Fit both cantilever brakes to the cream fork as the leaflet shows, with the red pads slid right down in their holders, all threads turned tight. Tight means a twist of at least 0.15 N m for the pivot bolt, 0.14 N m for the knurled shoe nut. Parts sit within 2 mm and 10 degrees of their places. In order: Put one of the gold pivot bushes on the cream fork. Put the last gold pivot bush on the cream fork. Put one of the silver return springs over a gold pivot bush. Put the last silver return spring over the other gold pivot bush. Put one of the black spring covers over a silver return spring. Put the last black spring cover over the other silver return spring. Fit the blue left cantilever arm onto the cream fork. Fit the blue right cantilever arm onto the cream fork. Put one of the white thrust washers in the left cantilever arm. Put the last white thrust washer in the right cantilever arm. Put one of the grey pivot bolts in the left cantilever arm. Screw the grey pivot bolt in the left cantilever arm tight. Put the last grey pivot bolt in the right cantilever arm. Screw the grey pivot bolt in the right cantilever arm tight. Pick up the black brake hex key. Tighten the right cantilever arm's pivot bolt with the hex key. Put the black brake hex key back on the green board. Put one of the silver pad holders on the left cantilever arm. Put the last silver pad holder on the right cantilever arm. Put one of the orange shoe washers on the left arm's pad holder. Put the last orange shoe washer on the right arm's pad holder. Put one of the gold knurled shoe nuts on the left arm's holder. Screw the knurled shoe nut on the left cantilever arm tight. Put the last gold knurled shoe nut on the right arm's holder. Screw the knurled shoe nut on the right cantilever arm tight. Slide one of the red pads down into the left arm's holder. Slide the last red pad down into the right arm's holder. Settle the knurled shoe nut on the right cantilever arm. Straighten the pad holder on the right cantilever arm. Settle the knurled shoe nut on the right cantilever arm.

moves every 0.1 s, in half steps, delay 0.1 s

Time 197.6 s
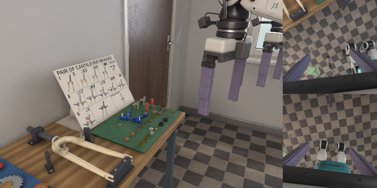C522 R616564430500600500577500563128e689511439 L551562373500600500577500564128e591517313

hold
R500496500 L500496500
R500488500e500488500 L500488500e500488500
R500478500e500474500 L500478500e500476500
R500468500e500464500 L500468500e498466499
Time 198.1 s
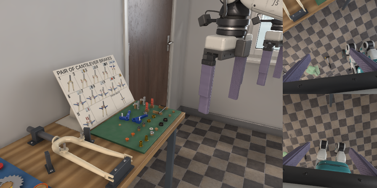C522 R616561430500600500577500563128e689508439 L551559373500600500577500563128e591514314

R500458500e500460500 L500458500e500460500
R500448500e498460499 L500448500e502456504
R500450500e497462498 L500450500e502456504
R500458500e498462499 L500458500e502460501
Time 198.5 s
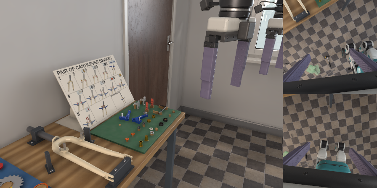C522 R616550430500600500577500563128e689499439 L551548373500600500577500563128e591505314

R500462500e500462500 L500462500e500462500
R500464500e500462500 L500464500e498462499
R500462500e500460500 L500462500e498462499
R500464500e502460501 L500464500e500460497
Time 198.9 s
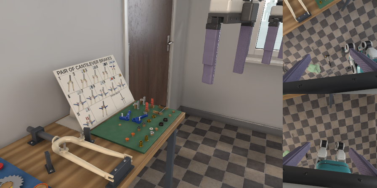C522 R616543430500600500577500563128e689493439 L551541373500600500577500564128e591499314

R500462500e500460500 L500462500e500460500
R500460500e500460500 L500460500e500460500
R500460500e500460500 L500460500e500460500
R500460500e500460500 L500460500e500460500
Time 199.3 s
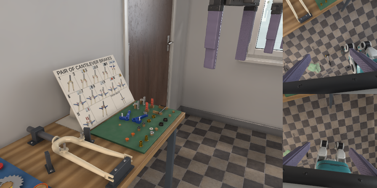C522 R616534430500600500577500563128e689484439 L551532373500600500577500564128e591490314

R500460500e500460500 L500460500e500460500
R500460500e500460500 L500460500e500460500
R500462500e500460500 L500462500e500460500
R500462500e500460500 L500462500e500460500
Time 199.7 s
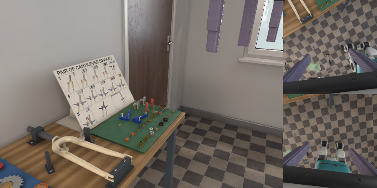C522 R616525430500600500577500563128e689475439 L551523373500600500577500564128e591481314

R500464500e502460501 L500464500e498462499
R500470500e502460504 L500470500e498464496
R500480500e502468504 L500480500e498472496
hold
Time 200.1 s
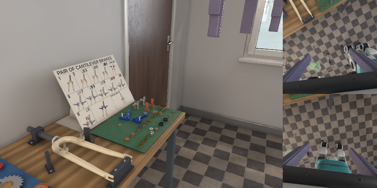C522 R616518430500600500577500563128e689466439 L551516373500600500577500564128e591472314

R500498500 L500498500
hold
hold
R500498500 L500498500
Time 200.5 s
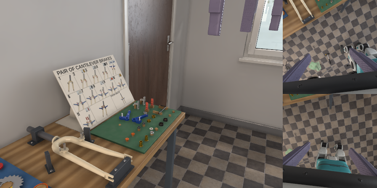C522 R616517430500600500577500563128e689464440 L551515373500600500577500564128e591471313

hold
B505500500
B514500501
B524500501
B534500501
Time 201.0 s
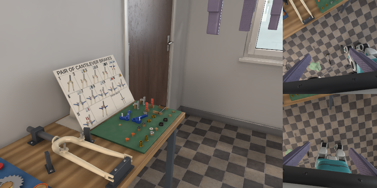C522 R615517431500600500577500564128e688464442 L550515374500600501577500564128e590471315

B543500502
B551500502
B557500502
B562500503
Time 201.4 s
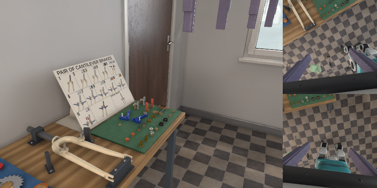C522 R603517445500600500577500564128e676464456 L538515388500600500577500564128e578471329

B564500503
B565500503
B565501503
B563501503
